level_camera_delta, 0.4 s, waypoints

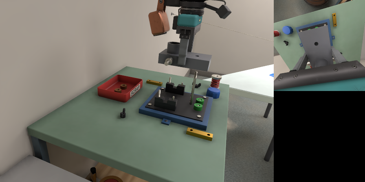R 149 158 578, -1 100 0, -41 -1 -91, 72. Camera 1190, 2 43 90, 100 -4 0

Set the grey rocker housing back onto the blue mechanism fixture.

R511513517501500500488
